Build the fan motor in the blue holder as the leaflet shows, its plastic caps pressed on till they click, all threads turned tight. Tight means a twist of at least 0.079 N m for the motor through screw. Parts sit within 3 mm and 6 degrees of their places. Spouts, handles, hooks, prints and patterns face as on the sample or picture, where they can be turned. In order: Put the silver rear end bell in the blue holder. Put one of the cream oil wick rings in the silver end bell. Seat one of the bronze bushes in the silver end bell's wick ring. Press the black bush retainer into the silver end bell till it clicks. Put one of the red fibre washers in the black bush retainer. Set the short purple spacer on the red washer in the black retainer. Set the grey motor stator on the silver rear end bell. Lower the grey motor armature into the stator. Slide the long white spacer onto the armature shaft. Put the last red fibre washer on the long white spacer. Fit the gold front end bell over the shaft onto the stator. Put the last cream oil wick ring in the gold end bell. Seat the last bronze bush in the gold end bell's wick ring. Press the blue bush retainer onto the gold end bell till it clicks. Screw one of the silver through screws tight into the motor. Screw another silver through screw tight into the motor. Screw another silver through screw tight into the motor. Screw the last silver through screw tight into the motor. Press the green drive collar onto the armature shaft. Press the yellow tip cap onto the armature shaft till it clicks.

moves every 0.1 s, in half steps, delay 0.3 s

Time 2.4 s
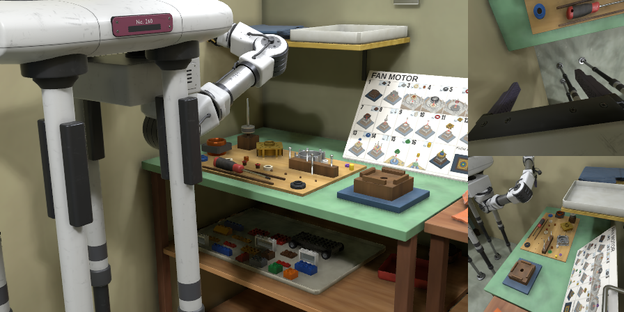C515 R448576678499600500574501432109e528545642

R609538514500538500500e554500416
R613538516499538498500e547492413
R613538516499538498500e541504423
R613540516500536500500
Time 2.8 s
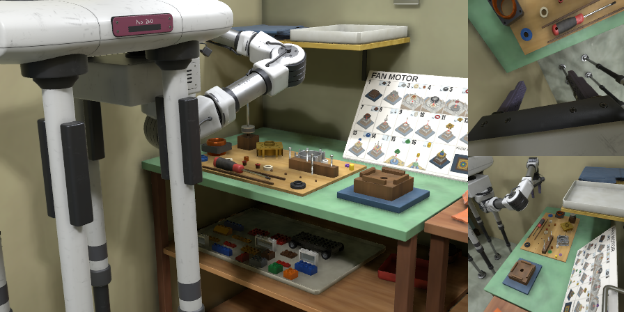C515 R468583681499600500556501417085e539549629

R615540518502538499500
R613538516502538499500
R613536516499538498500
R613538516499536498500
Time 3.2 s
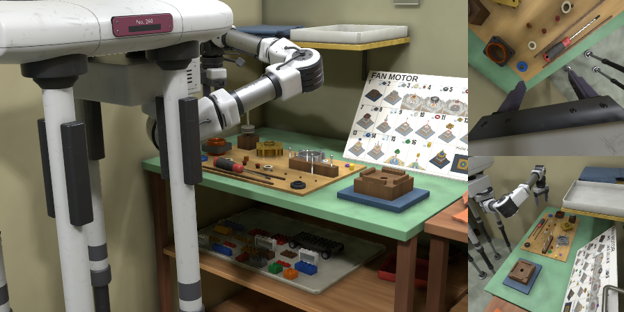C515 R488590684499600500536500407085e545550618

R613538516500538500500
R613538516502538499500
R613538516502538499500
R613540516499536498500
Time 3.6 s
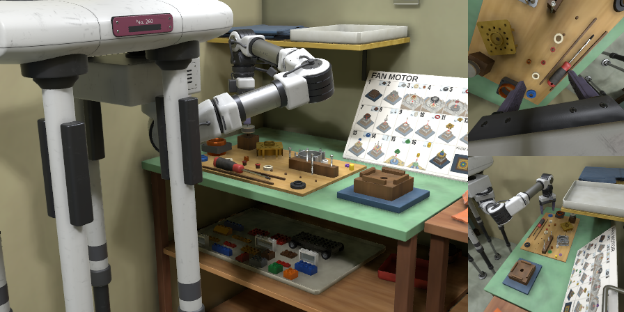C515 R514599688499600500507500400085e551557606

R611540516500536500500
R609538517503536498500
R605536515506536495500
R591534513504532495500
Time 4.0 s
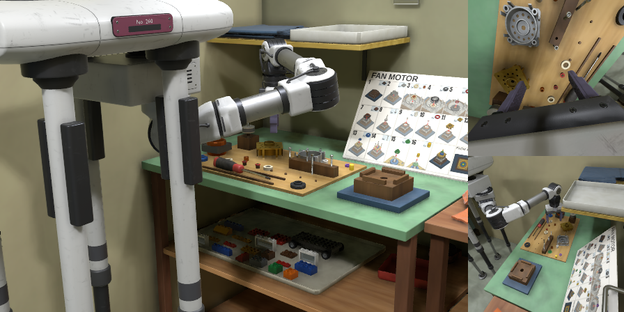C515 R536606691499600500482500402085e552561602

R573532512502526499500
R545532509498516501500
R522532503497508502500
R507522500
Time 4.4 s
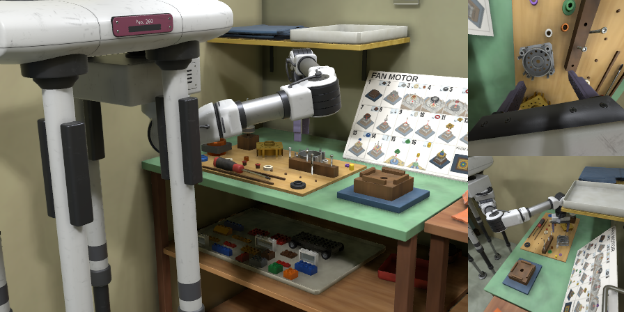C515 R555614694501600502460502408085e553564602

hold
hold
hold
R500516507
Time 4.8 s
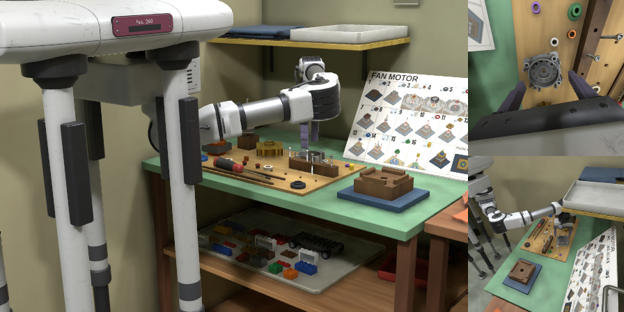C515 R558618694500600500457500410085e553566603

R503534510
R502544509
R501540504
R498530501
R500522500
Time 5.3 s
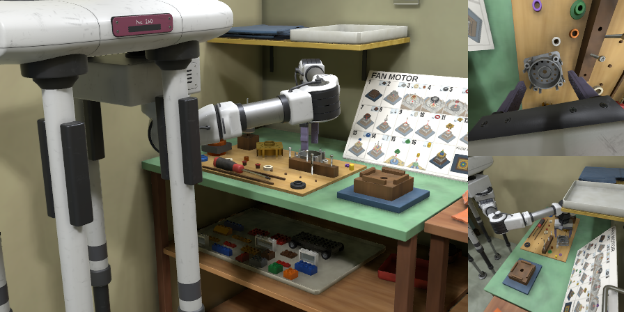C515 R558622695500600500457500410085e553569604

R502512499
hold
hold
R500500500500500500493
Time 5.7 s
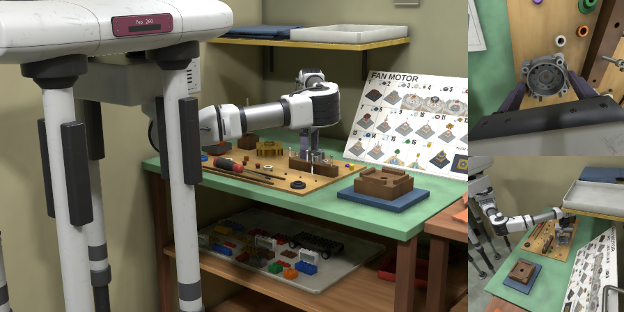C515 R558628696500600500457500410085e554571605

hold
hold
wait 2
R500500500500500500493
hold
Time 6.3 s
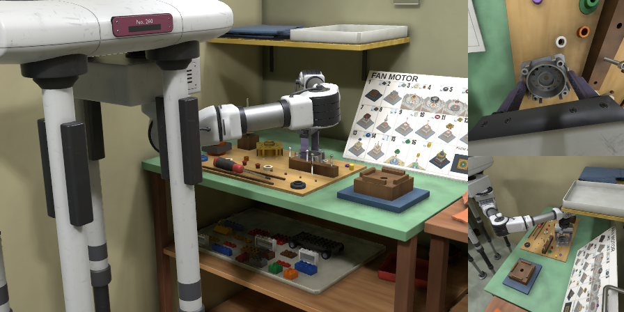C515 R558628695500600500457500410079e554571604

R500500500500500500493
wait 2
R500496500500500500504
R500482500
R500462500
R501434502508502494500
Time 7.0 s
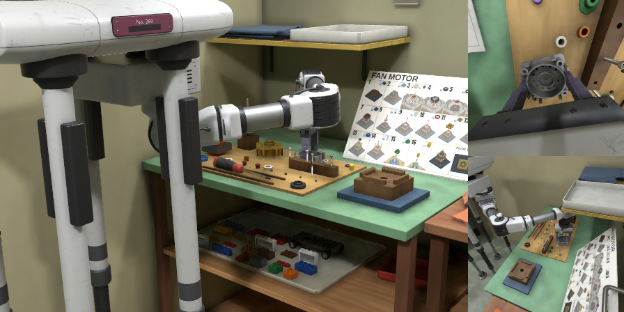C515 R558628695500600500457500410073e554571604

R505418496513504487500
R520420464511506489500
R535438428505510496500
R544464400496512505500
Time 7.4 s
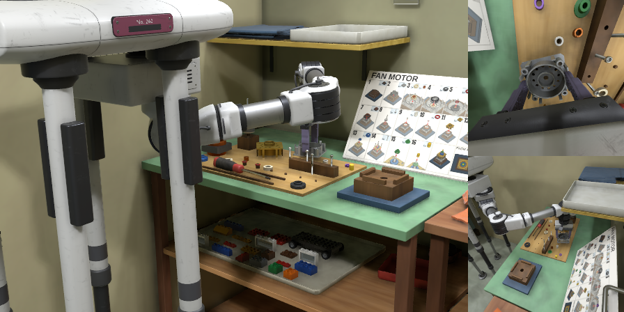C515 R558619696503600503457504410073e553568604

R544480393490512510500
R544492390489510511500
R545496392492510509500
R547498391495512504500
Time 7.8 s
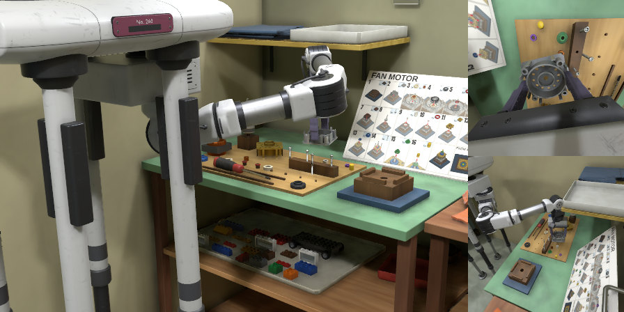C515 R565608681505600505451507413073e554562590

R548498392498512501500
R548500392500512500500
R548500392500512500500
R548502392498512501500
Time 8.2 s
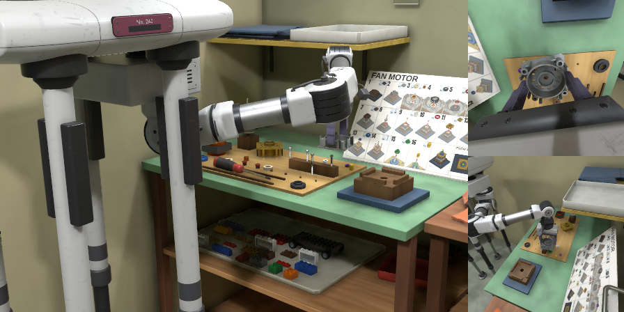C515 R576608657500600500443500418073e553562569

R549502394498510501500e477512427
R548502398500510500500e477514434
R544502403500510500500
R537502414500510500500
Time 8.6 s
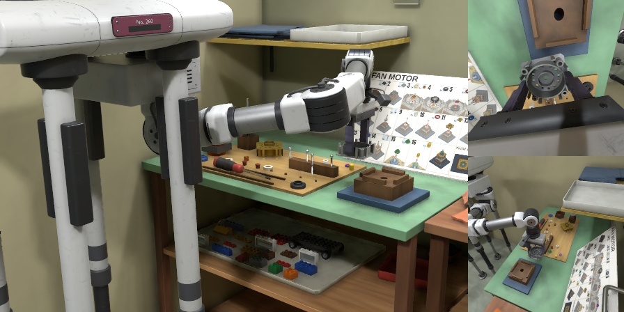C515 R585608638500600500437500422073e550562557

R532506427500508500500
R522512450
R514518469
R507514487
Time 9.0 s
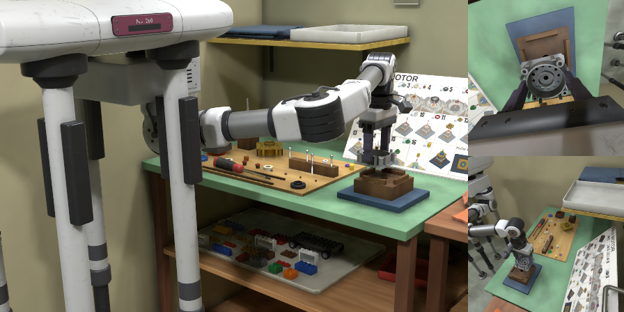C515 R593609619500600501432500426073e545565545

hold
hold
hold
R498500501
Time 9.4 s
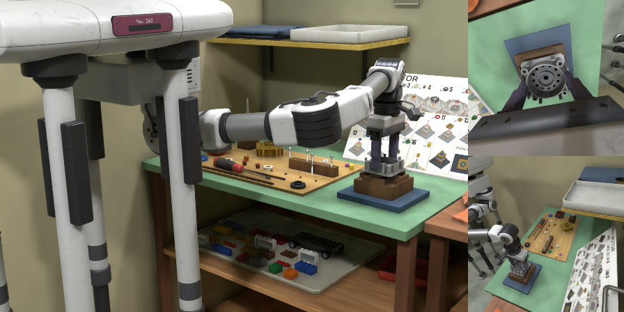C515 R596611614500600501432500427073e543566540

R501504504500502500500
R502508506
R502508506
R502508503
R501508502
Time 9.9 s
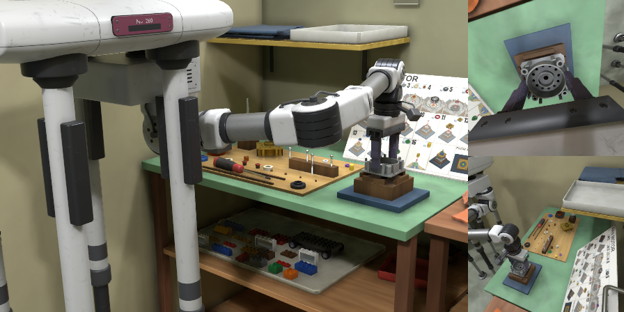C515 R596612614500600500431500428073e543567541

R501510502
R501510502
R500510500
R500510500
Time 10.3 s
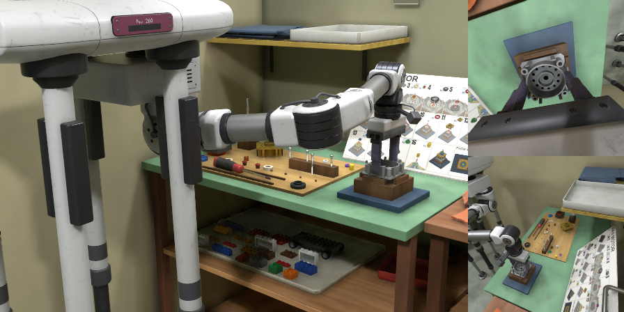C515 R596614615500600500431500428073e544568541

R500510500
R500512500
hold
R500504500
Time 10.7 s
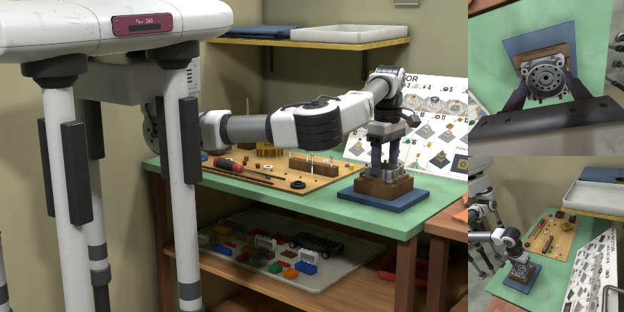C515 R596616615500600501431500428073e544568541

R500500500
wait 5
R500500500500500500510
hold
hold
hold
hold
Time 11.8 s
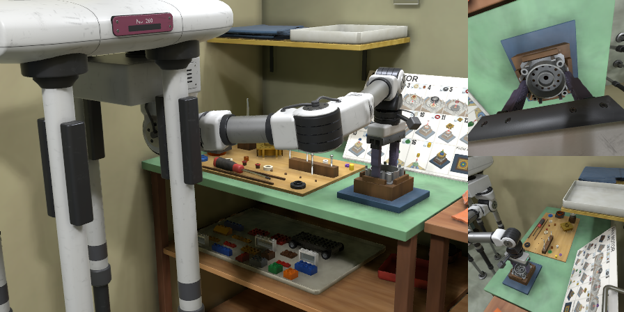C515 R596617615500600501431500428073e544569541

hold
R500490500
R498472501
R486458511500496500493
R462460532500490500500
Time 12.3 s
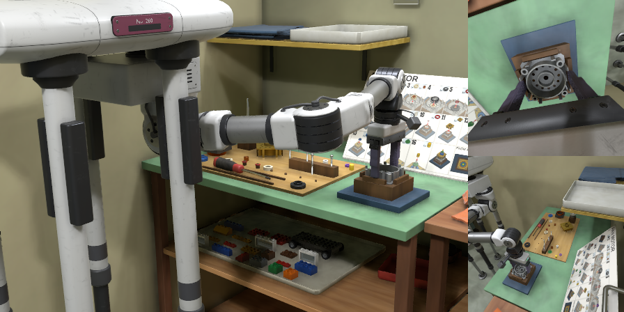C515 R596617615500600501431500428083e544569541

R435472553500482500500
R420484567498476501500
R414492572498472501500
R411498574500472500493
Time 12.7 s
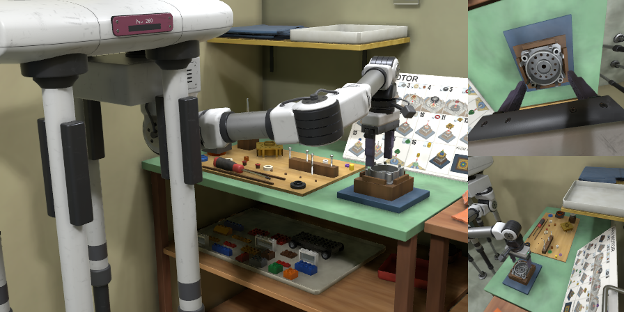C515 R592610619500600501434500425083e544566542

R411502574500472500500
R411504574500470500493
R412506573501470502500
R412506573501470502493
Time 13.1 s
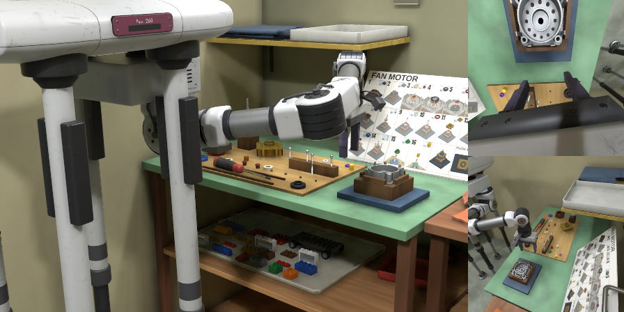C515 R572608635500600500452500412069e547564548

R412506573501472502500
R411506574500472500493
R411506574500472500500
R411506574500470500493
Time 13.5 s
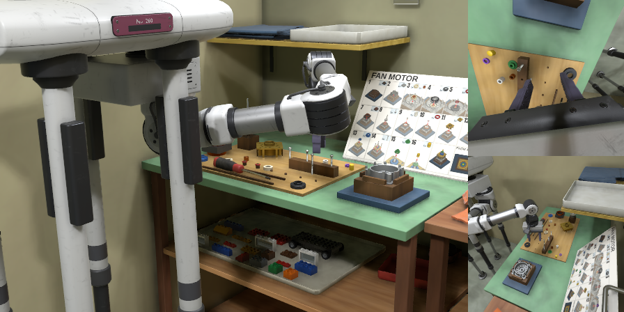C515 R556609647500600500468500405055e550563556

R411506574501470502500
R411506574501472502500
R412508573500472500500
R412514573500472500500
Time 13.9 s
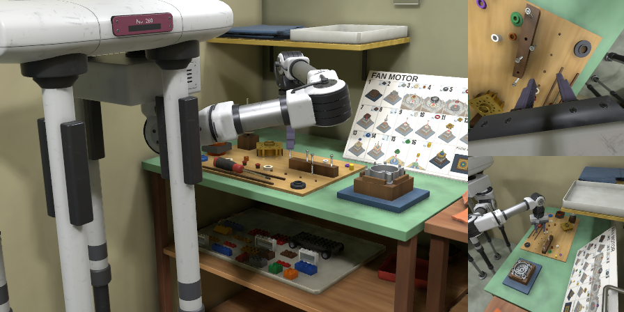C515 R536611664500600500491500400041e554562575

R412518573500470500500
R413524574501470502500
R417526572501472502500
R420528567500474500500
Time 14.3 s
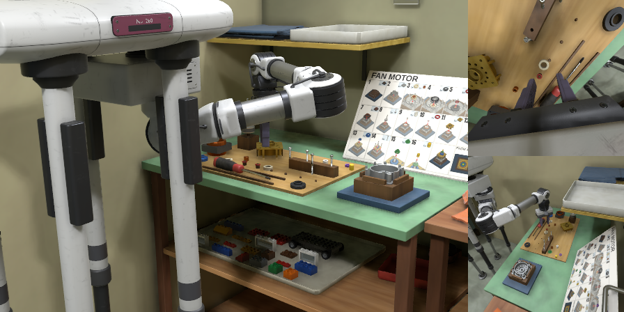C515 R518613678500600499510499401041e554562595

R425526560500476500500
R436526552500478500500e479522571
R454528538501484502500e481522555
R473530524503490500500e490522530
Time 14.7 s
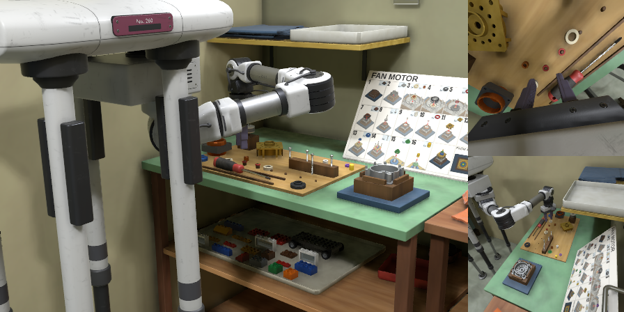C515 R504618690500600499527499404041e551563610

R489526511e495512514
hold
R500504500500500500500
hold
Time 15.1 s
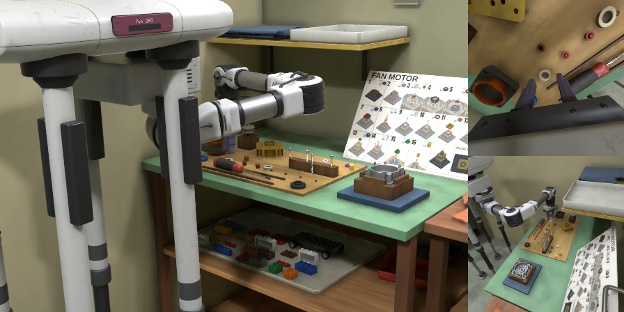C515 R495623697500600500536500407041e547567622

hold
R500514500
R500528500
R500530500
R500522500
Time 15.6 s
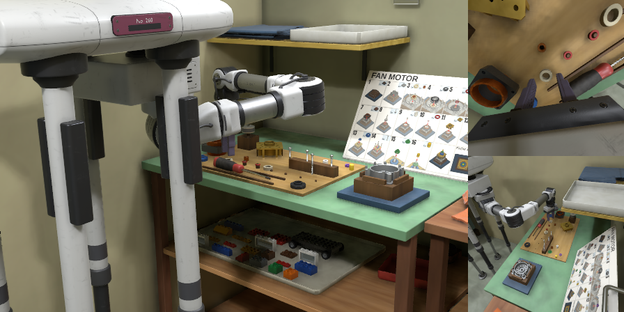C515 R495625697500600500536500407041e547568623

hold
hold
R500500500
R500500500500500500497
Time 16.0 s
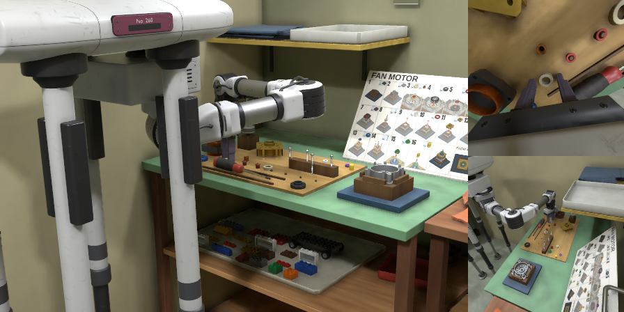C515 R495630697500600500536500407041e547570623

hold
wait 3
R500500500500500500497
hold
R500500500500500500497
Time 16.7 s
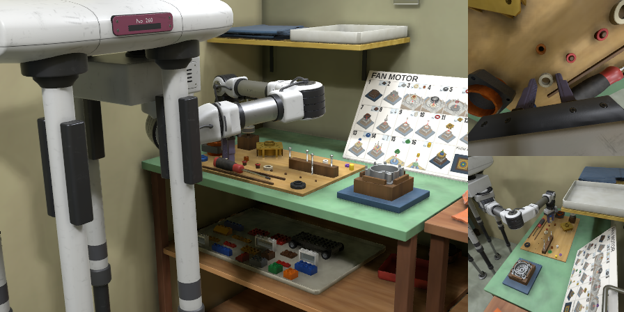C515 R495630697500600500536500407038e547570623

hold
R500500500500500500497
hold
R500500500500500500497
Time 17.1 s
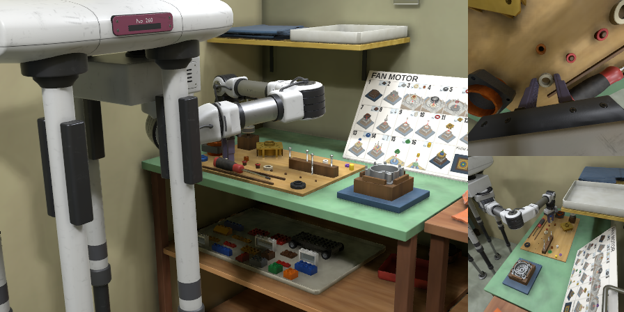C515 R495630697500600500536500407032e547570623

hold
R500500500500500500497
hold
hold
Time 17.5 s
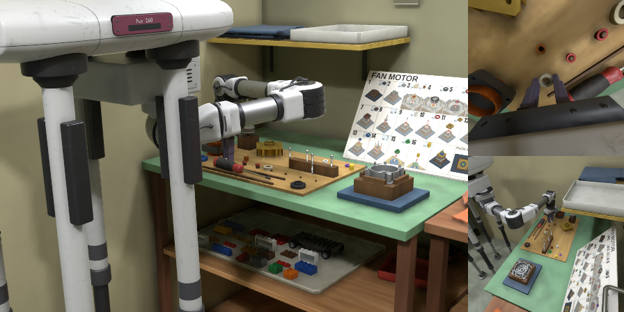C515 R495630697500600500536500407026e547570623

R500490500
R500474500500500500497
R510456493
R524444479
R548446461
R570460441
R585476430
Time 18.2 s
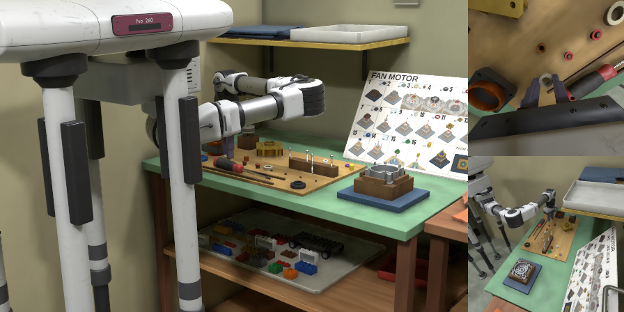C515 R496624696500600500536500407026e548566620

R589480426
R589482426
R589482426
R589482426
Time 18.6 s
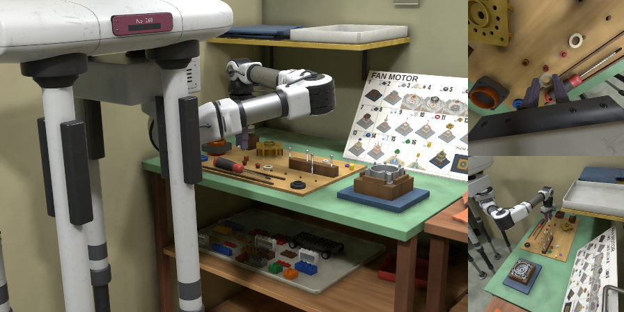C515 R510617685500600500536500407026e553564602

R589480426
R589482426
R589484426
R589486426e484490414
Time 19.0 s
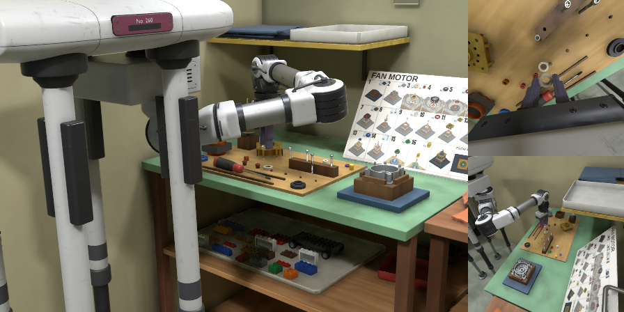C515 R526613672500600501536501407026e555564586

R589488426498500501500e478476416
R589490426
R589492426
R589492426
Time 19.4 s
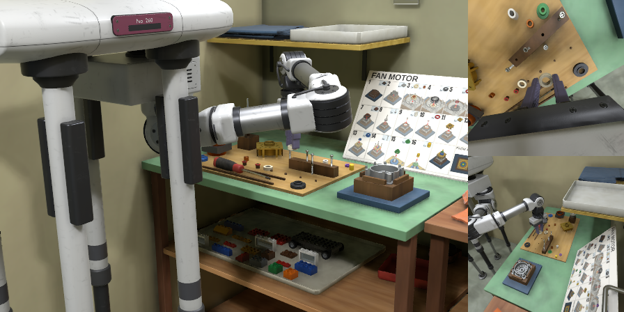C515 R544610657500600500537500407026e553564567

R589492426
R589492426
R589494426e478486459
R589496426e476472463
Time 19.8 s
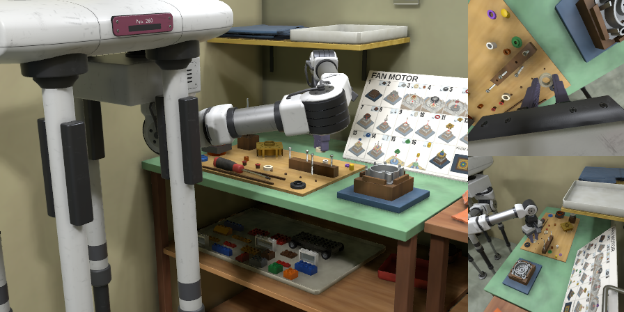C515 R562608642499600500536500407026e549563554

R586498428e481478472
R577500436
R565504447
R551508458
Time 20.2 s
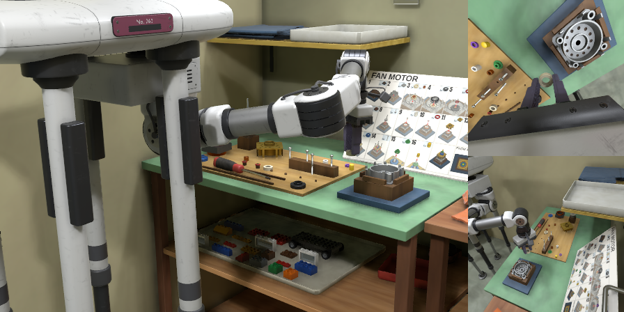C515 R580607628500600500536500407026e545561545

R535516473
R519516485
hold
R502502499
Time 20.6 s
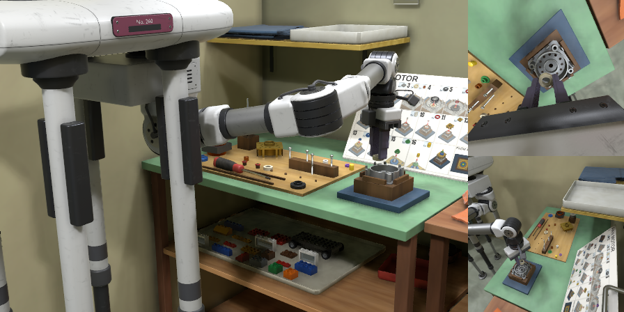C515 R595608616500600500536500407026e543562542

hold
hold
R500502500
R500506500
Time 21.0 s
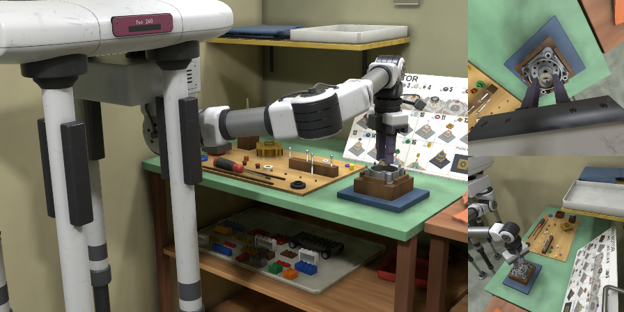C515 R596610615500600500536500407026e543563542

R501510502
R501512502
R500512503
R498512501
R500512500
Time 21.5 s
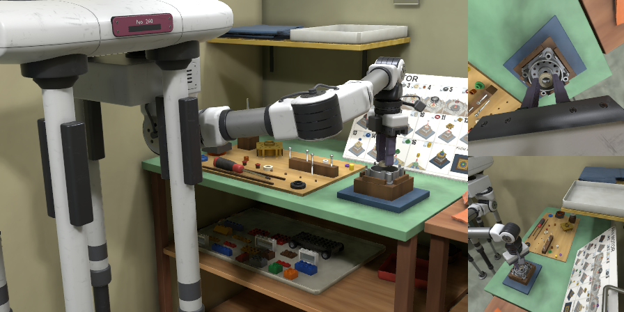C515 R597611615500600500536500407026e543563542

R500512500
R500512500
R500510500
R500510500
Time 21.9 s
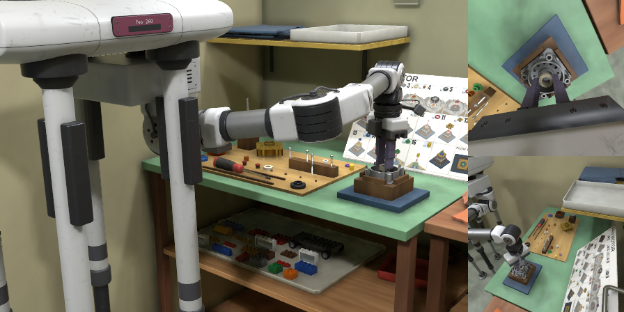C515 R596613615500600499536499407026e543564542

R500512500
R500512500
R500512500
R500510500
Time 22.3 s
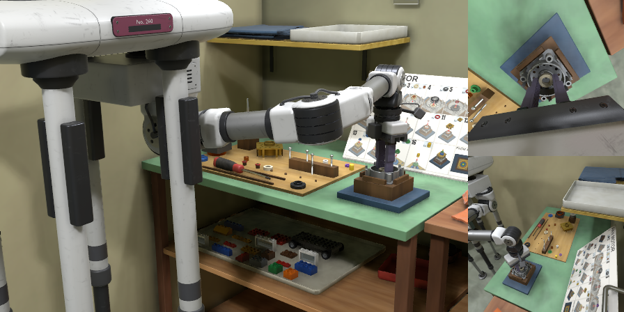C515 R596616615500600500536500407026e544566542

R500500500
hold
hold
hold
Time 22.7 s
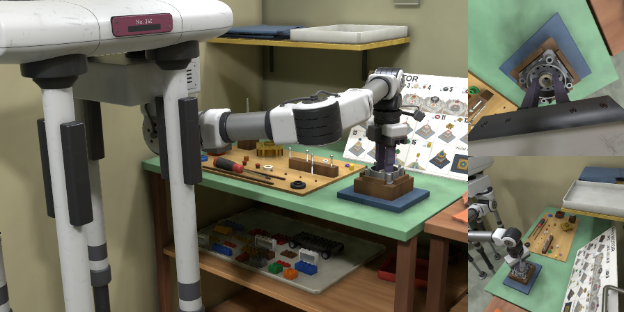C515 R596617615500600500536500407026e544566541

hold
hold
R500500500500500500506
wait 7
R500498500
R498484501
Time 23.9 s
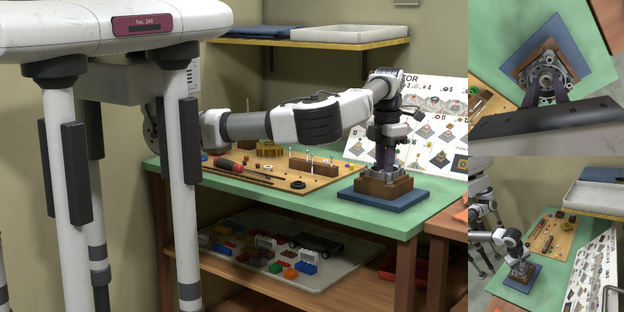C515 R596617615500600500536500407029e544566541

R497464502500500500497
R477456523
R453462547
R431478568
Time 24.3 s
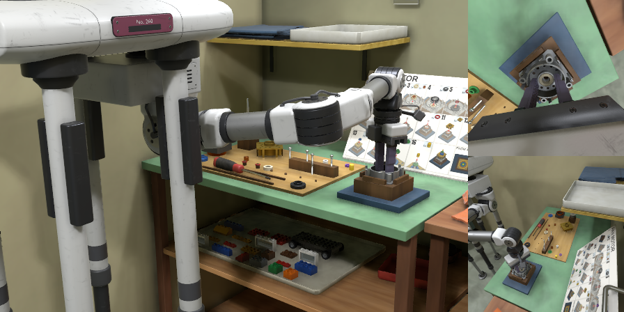C515 R596616615500600500536500407032e544566542

R423488577
R418496583
R416502585
R416504585
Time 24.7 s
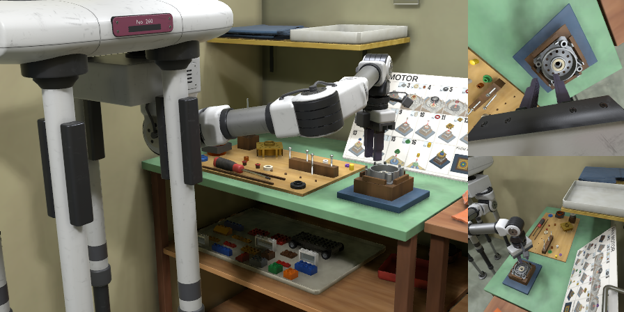C515 R588609623500600500536500407029e544561544

R417506582
R417506582
R418506583
R416506585
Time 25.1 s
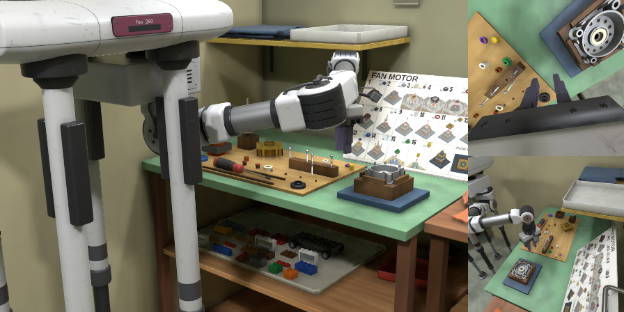C515 R572609639500600499536499407029e547559552

R416506585
R415506583
R418504583
R418506583
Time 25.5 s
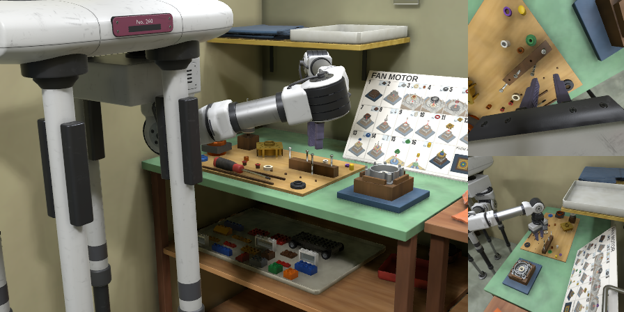C515 R555610656500600499536500407029e551558565

R418506583
R417514582
R418520581
R421530578
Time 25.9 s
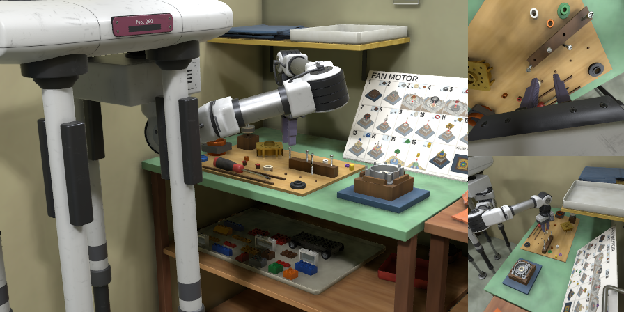C515 R538611672500600499536500407029e553556583

R428534573502500499500
R436534564
R446530554
R462528539
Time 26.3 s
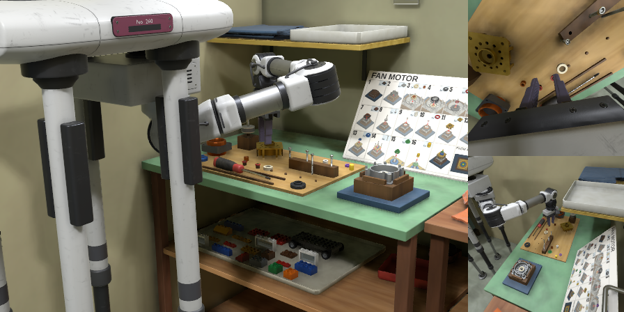C515 R520616690500600499536500407029e551557607

R477526525
R489518511
R494508505
hold
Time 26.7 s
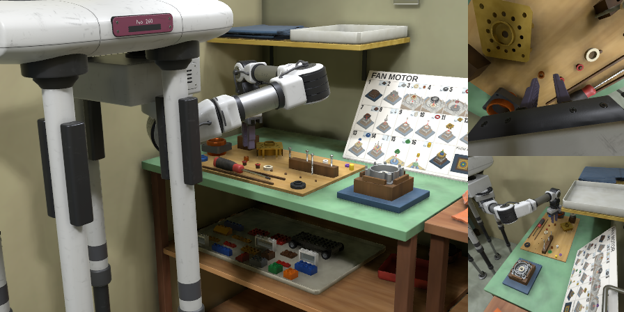C515 R510621699500600500536500407029e548559617

hold
hold
R503512500
R506524501
